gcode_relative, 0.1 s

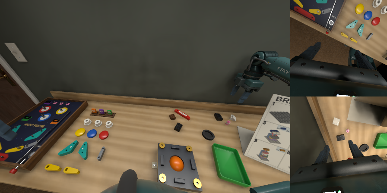R 482 -578 1022, 0 0 -100, -96 26 0, 61. L 321 399 1102, 1 -1 -100, 0 -100 1, 110. Base. Camera 116 -12 1351, 80 -11 -59, -14 -99 0

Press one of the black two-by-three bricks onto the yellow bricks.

M100 (base) 2.2 7.2 0.0
